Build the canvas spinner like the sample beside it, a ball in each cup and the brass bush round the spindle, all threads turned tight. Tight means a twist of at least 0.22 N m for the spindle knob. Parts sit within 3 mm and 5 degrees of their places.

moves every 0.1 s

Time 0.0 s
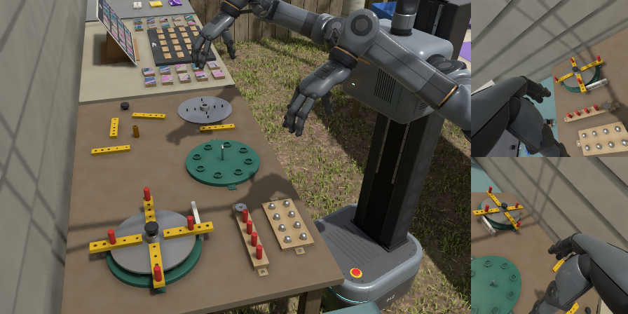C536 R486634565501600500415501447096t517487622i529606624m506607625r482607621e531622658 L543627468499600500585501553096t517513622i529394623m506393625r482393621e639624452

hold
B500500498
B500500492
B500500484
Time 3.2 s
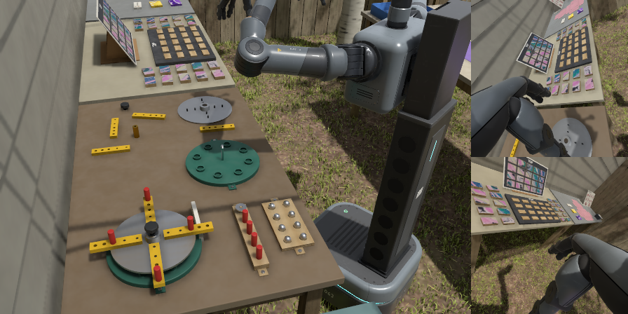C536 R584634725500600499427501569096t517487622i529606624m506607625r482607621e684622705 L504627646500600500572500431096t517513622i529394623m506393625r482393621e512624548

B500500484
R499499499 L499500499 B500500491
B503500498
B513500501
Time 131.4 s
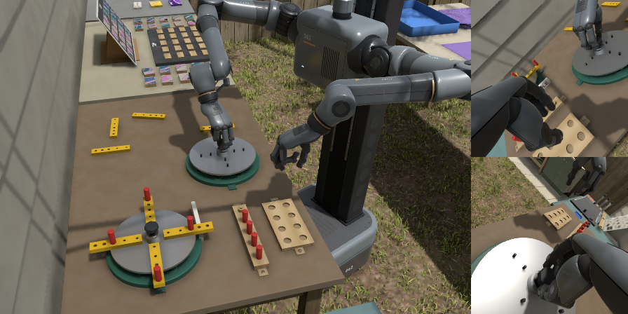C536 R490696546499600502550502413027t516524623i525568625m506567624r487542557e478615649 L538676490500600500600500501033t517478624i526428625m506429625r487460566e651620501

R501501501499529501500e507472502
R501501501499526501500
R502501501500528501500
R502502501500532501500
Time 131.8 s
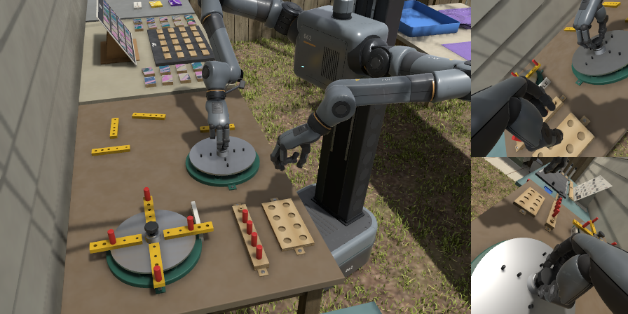C536 R490696546499600502502502400027t515524623i525568625m506567624r486543556e480609651 L538676490500600500600500501033t517478624i526428625m506429625r487460566e651620501

R502501501499536501500
R502501500499541501500e496517493
R502501500499547501500
R502501500499552501500e501508467
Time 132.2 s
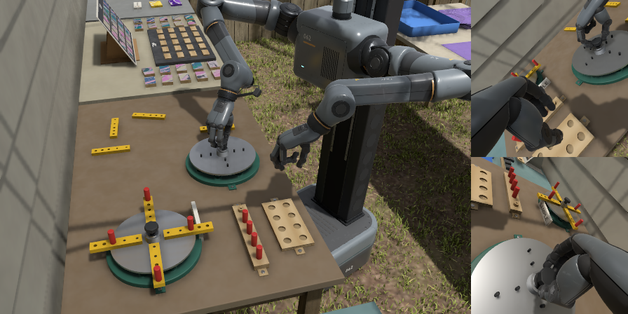C536 R490696546500600501443501418027t515525623i525568625m506567625r486543556e478617648 L538676490500600500600500501033t517478624i526428625m506429625r487460566e651620501

R502501499499554501500t507530490i499483495
R502501499500554502500
R502501499500553502500e510510453
R502501499500548501500
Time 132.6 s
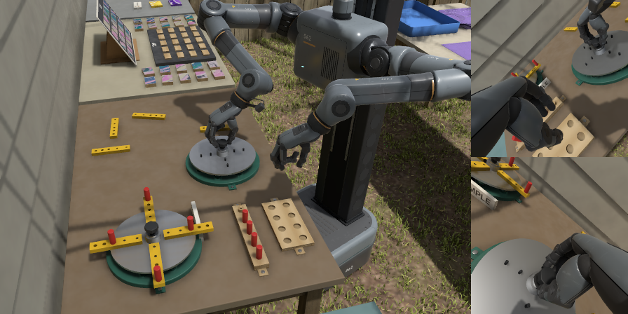C536 R490696546500600500401500486027t517524623i525568625m506567625r486543556e481621629 L538676490500600500600500501033t517478624i526428625m506429625r487460566e651620501

R502500498501538501500
R502500498501525501500
hold
L501500499
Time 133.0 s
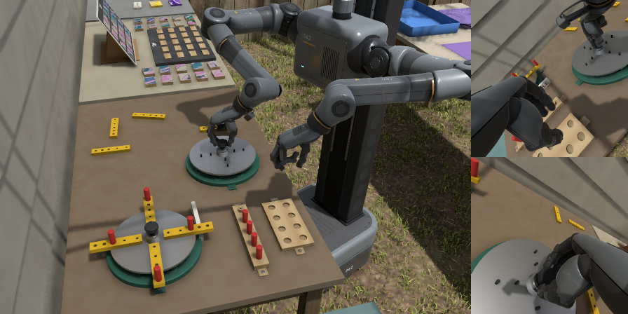C536 R490696546499600501403499525027t517525623i525568625m506567625r486543556e484624621 L538676490500600500600500501033t517478624i526428625m506429625r487460566e651620501

hold
hold
R502501498t502516496i499491498m500492497
R501502499500500500500t500499500i500499500m500499500e501496499 L500500500
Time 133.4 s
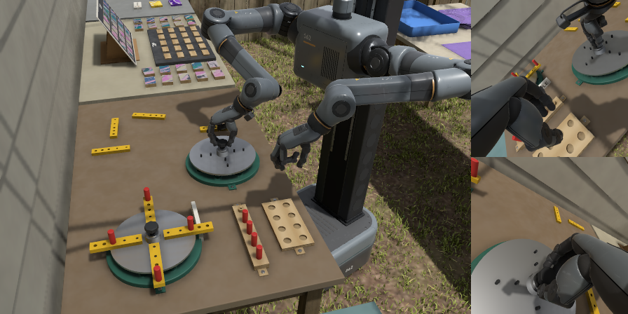C536 R491696546499600501403499525027t517525623i526569625m506568625r486543556e484624620 L538676490500600500600500501033t517478624i526428625m506429625r487460566e651619501

Ri500501500m500501500e501496499
Rt500499500i500501500m500501500
Rt501498500i500502500m500502500
R501501499t501497500i500502500m500502500
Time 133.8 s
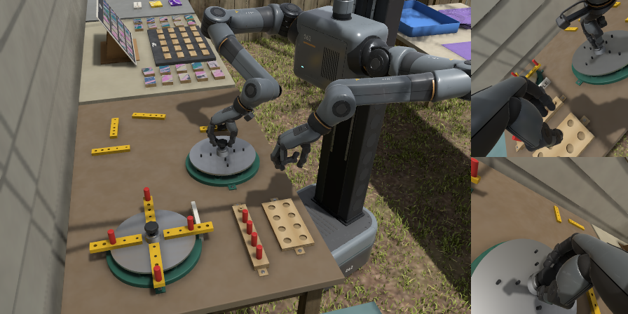C536 R491697546499600501403499525032t517522623i526571625m506570625r486543556e484623620 L538676490500600500600500501033t517478624i526428625m506429625r487460566e651620501

Rt500493500i501508499m500508499r500499504
R501500500501498500500t500493500m500510499r500499505 L500500500
R500499500501487500500r500500506
R500499501500474500500i500501500m500502500r500499506
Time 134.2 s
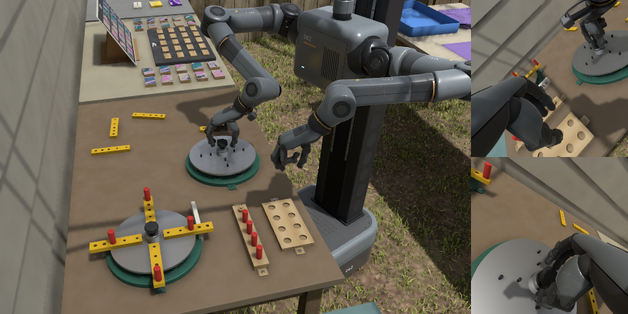C536 R491697545499600502401499512048t517515623i526579624m506581624r487542562e483623621 L538676490500600500600500501033t517478624i526428625m506429625r487460566e651620501

R500499501500461500500
R500500501501452499500m500498500r500499503e489489538
R500500501501448499500
R500500501501446499500r500500501e492492547
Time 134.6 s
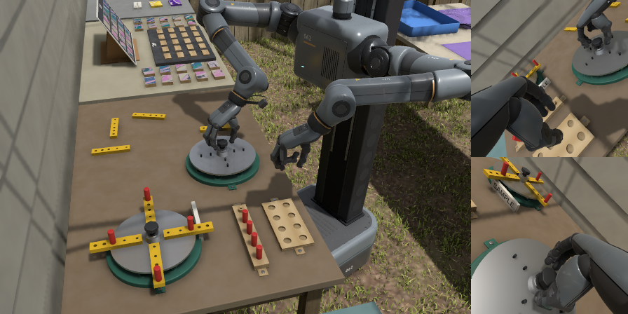C536 R491697546499600502418501443047t517515623i526578624m506579624r487541566e479619637 L538676490500600500600500501033t517478624i526428625m506429625r487460566e651620501

R500501502501446499500
R500500501500447499500e499491535
R500500501500453499500
R499500500500458499500e506475505
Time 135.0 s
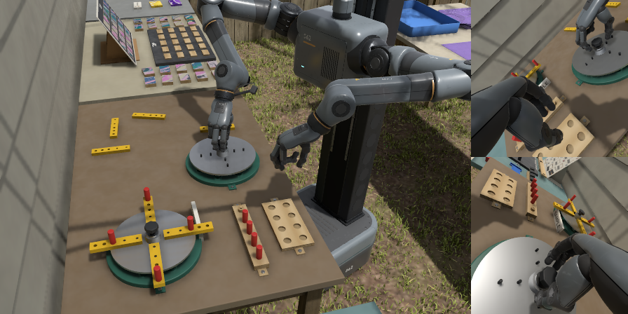C536 R491697546499600502480502402047t517515623i526578624m506579624r487541566e478615651 L538676490500600500600500501033t517478624i526428625m506429625r487460566e651620501

R499500500501463499500
R499498499500470499500
R499498499500475499500e504488491
R499499500500476500500e497509497
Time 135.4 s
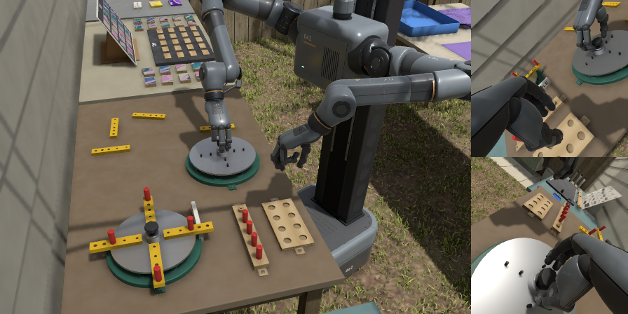C536 R491696546499600501524501403047t517515623i526578624m506579624r487541566e481605647 L538676490500600500600500501033t517478624i526428625m506429625r487460566e651620501

R500500501501475500500e491528503
R500501501501469500500e489544502
R499500501501461499500e491550492
R500500501501455499500
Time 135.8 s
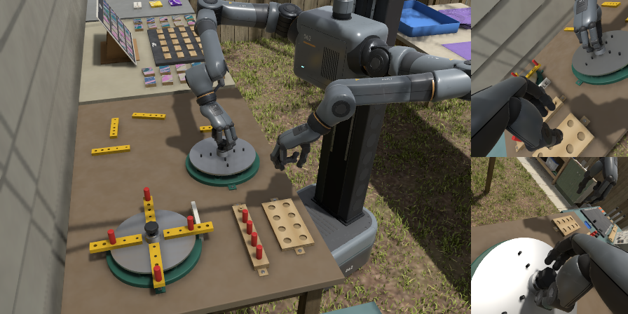C536 R490696546499600501569502427047t517515623i526578625m506579624r487541566e477621647 L538676490500600500600500501033t517478624i526428625m506429625r487460566e651620501

R500499500501450499500
R500500499501447500500e507517453
R500500499501446500500
R500499499502446500500e518506447
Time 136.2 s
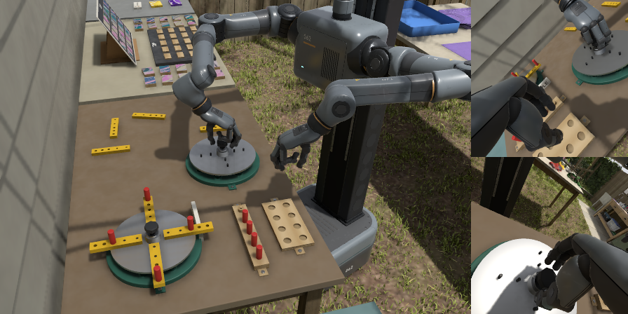C536 R490696546500600500600500499047t517515623i526578625m506579624r487541566e480631630 L538676490500600500600500501033t517478624i526428625m506429625r487460566e651620501

R499500499502446500500e521501449
R499500499501446501500
R499500499501446502500e522496462
R499499499501450502500e521485468
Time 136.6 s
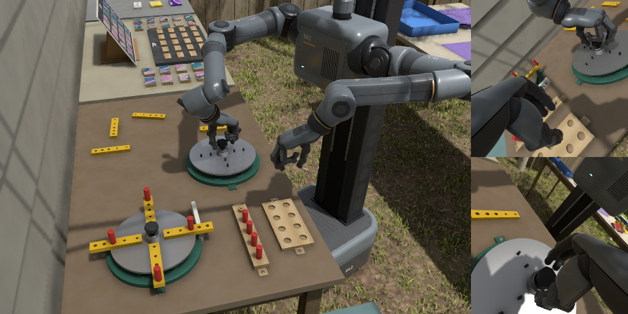C536 R491697546501600500570499572047t517515623i526578625m506579624r487541566e489631611 L538676490500600500600500501033t517478624i526428625m506429625r487460566e651620501

R499499499502460502500e518482478
R499499500501472502500e511485485
R499499500501486501500
hold
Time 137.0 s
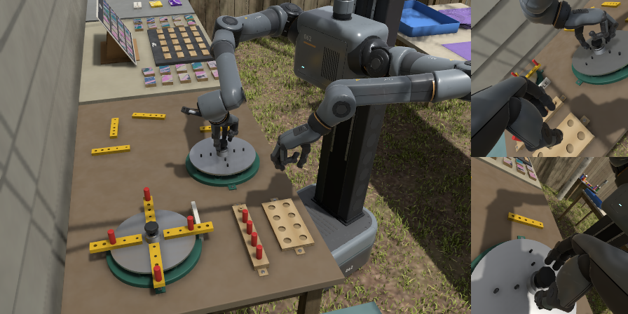C536 R490696546500600502541499591047t517515623i526578625m506579624r487541566e494626604 L538676490500600500600500501033t517478624i526428625m506429625r487460566e651620501

hold
hold
hold
Re498506503
Re496514504
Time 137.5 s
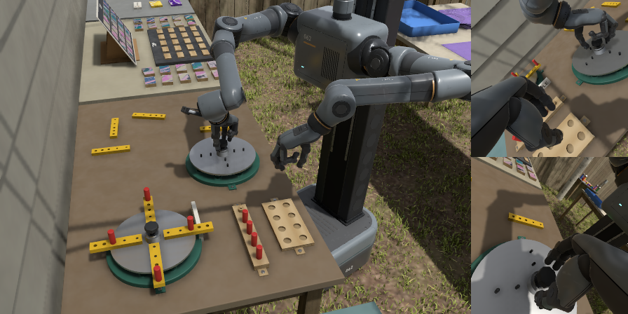C536 R490696545499600502542499591047t517515623i526578625m506579624r487541566e494627604 L538676490500600500600500501033t517478624i526428625m506429625r487460566e651620501

Rt500503500i500497500m500497500
Rt500505500i500495500m500495500e498506503
R500498500
Rt500504500i500495500m500496500
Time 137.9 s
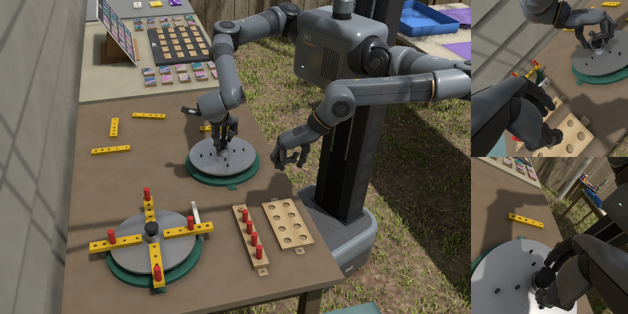C536 R490696546499600502542499591039t517518623i526574625m506574624r487541566e493630605 L538676490500600500600500501033t517478624i526428625m506429625r487460566e651620501

Rt500504500i500496500m500496500
Ri500496500m500496500
Rt500504500i500496500m500496500
Rt500504500i500501500m500496500
Rt500504500i500501500m500496500
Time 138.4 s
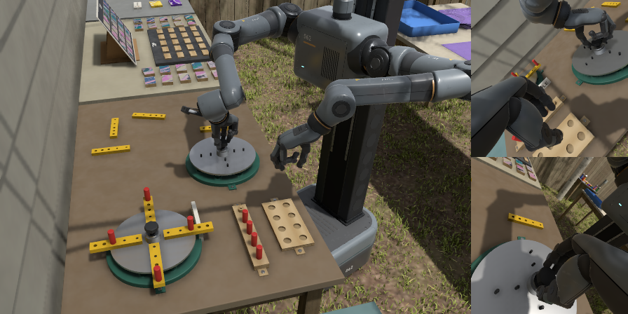C536 R490696546499600502542499591031t517523624i526570625m506569624r487541566e493630605 L538676490500600500600500501033t517478624i526428625m506429625r487460566e651620501

Rt500501500i500498500m500499500
R500500500499502500500t501513497i499492499m500495498r500500499
R500500501499513500500t502521494i499488497m500490496r500500497
R500500501500527500500t502521494
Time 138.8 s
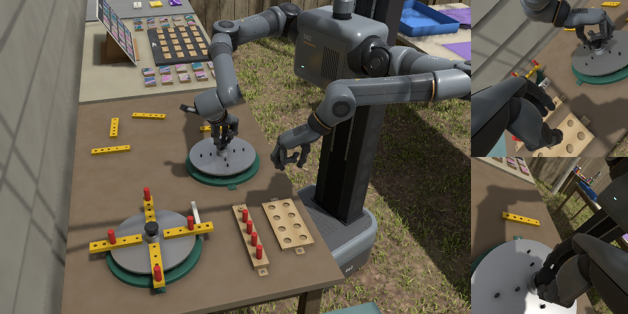C536 R490696546499600501549500587027t517525623i526569625m506568624r487541565e492630606 L538676490500600500600500501033t517478624i526428625m506429625r487460566e651620501

R500500501499540500500t502522494i499488497m500490497r500500497
R500500501499549501500t503524493i499488497m500489496r500500497
R501500501499553501500i499487497e479497534
R501500501499554500500t504526492i499487497m500488496r500500497
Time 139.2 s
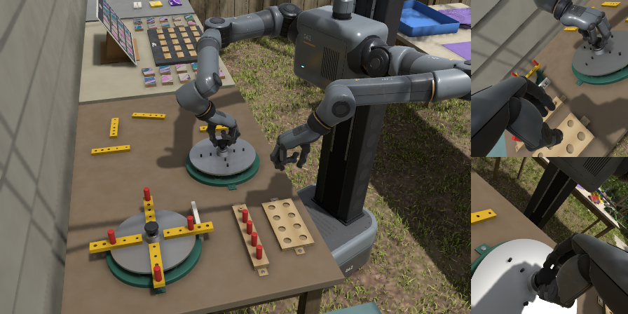C536 R490696546498600502597501525027t516524624i525568624m506567624r487541561e485630616 L538676490500600500600500501033t517478624i526428625m506429625r487460566e651620501

R501501502499553500500t504529490i499486496m500487495e480493548
R501501502499553500500t504531489i499485496m500487495r500501497
R501501502499554500500e488483550
R502501502498553501500t505531489r500501498
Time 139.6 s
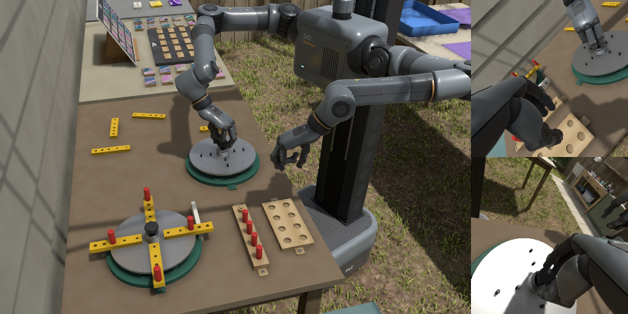C536 R490696546499600502584502446026t515525623i525568625m506567624r487542558e478625637 L538676490500600500600500501033t517478624i526428625m506429625r487460566e651620501

R502501501499548501500
R502502501499543501500e502471524
R502502501499537501500
R502501501499531501500
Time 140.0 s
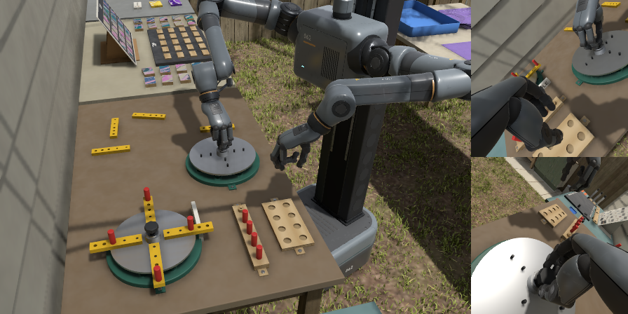C536 R490696546499600502537502407026t515525623i525568625m506567624r487542557e479614649 L538676490500600500600500501033t517478624i526428625m506429625r487460566e651620501

R501501501499527501500e508471500
R502501501500525500500
R502502501500526500500t507531489r500501499
R502502501500531501500
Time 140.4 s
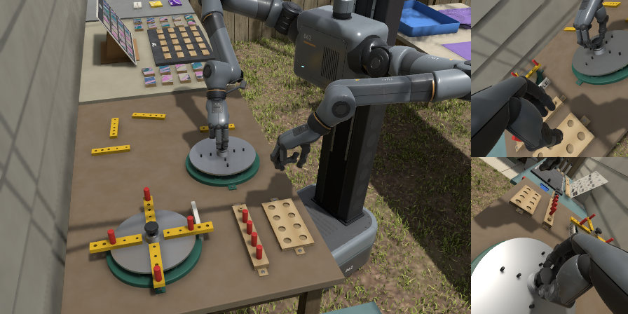C536 R490696546500600502503502400026t515525623i525568625m506567624r487542557e480607650 L538676490500600500600500501033t517478624i526428625m506429625r487460566e651620501

R503501500499535501500
R503501500499540502500e496518493
R503501499499547502500
R503501499499552501500e500511468
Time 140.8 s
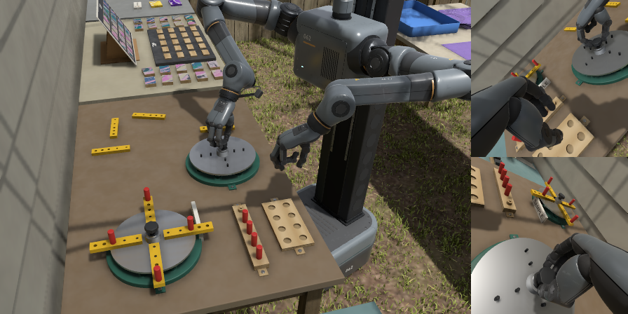C536 R490696546500600501436501423026t517525623i525569625m506567624r486543556e478615648 L538676490500600500600500501033t517478624i526428625m506429625r487460566e651620501

R502501499499553501500
R502501498500553502500e508506451
R502501498500553502500
R501501498500549501500e513509456
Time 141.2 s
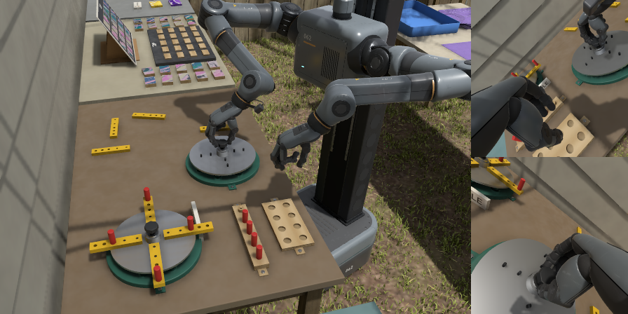C536 R491696546500600500400500493026t517525623i525569625m506567624r486543556e481619629 L538676490500600500600500501033t517478624i526428625m506429625r487460566e651620501

R501500498500539501500
R501500498501526501500
R501500498501512501500
hold
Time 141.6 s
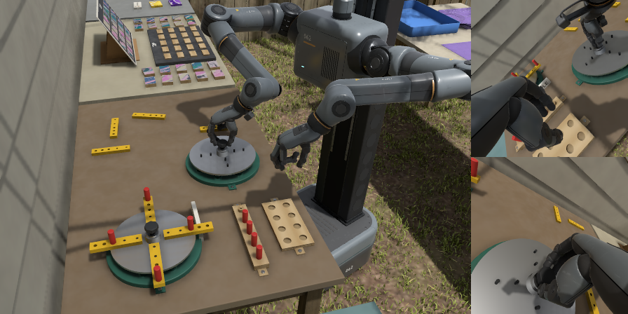C536 R491696546500600501403499525026t517526623i526569625m506567624r486543556e484621620 L538676490500600500600500501033t517478624i526428625m506429625r487460566e651620501

hold
R501501499t505524492i499487496m500488495
Rt502510498i500495499m500495499
R501502498t500499500i500501500m500501500
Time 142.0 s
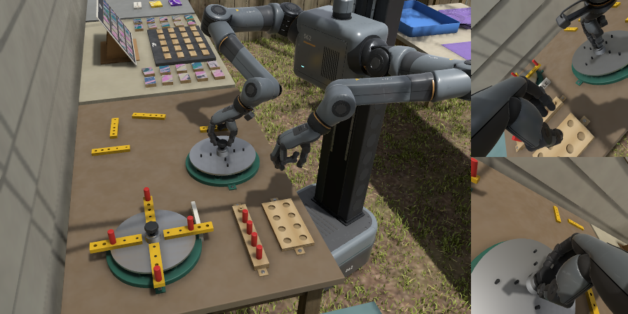C536 R491696546499600501403499525027t517526623i526570625m506568625r486543556e484621620 L538676490500600500600500501033t517478624i526428625m506429625r487460566e651620501

Rm500501500
Rt500498500i500501500m500501500
R500501499t500498500i500501500m500502500
R500501499t500494500i500504500m500504500r500500501
R500500499500497500500t500491500i501509499m500510499r500499505
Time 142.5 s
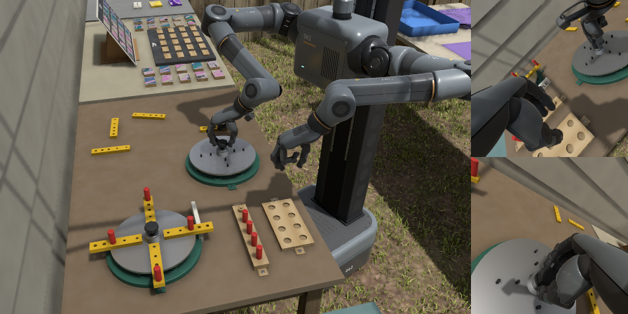C536 R491697546499600501403499525034t517522623i526573625m506572625r486543556e484622620 L538676490500600500600500501033t517478624i526428625m506429625r487460566e651620501

R500499500500487500500i501506499m500510499r500497506
R500499501501475500500t500496500i500503500m500505500r500498507
R500499501501461500500r500499505e491489528
R500500501501451499500m500498500r500500504
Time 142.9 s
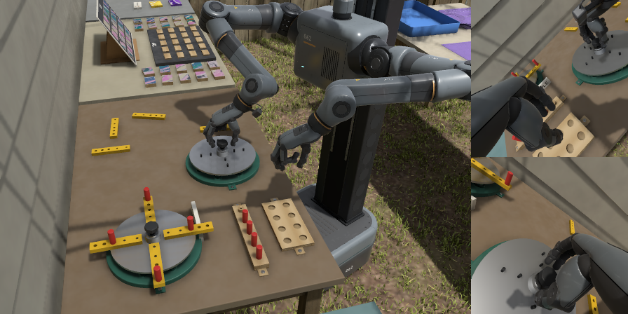C536 R491696545499600502401499489048t517515623i526579625m506580624r487540564e482619627 L538676490500600500600500501033t517478624i526428625m506429625r487460566e651620501

R500500501501447499500e490491544
R500500501500447499500m500499500
R500500501500447499500e496493542
R500500501501447499500
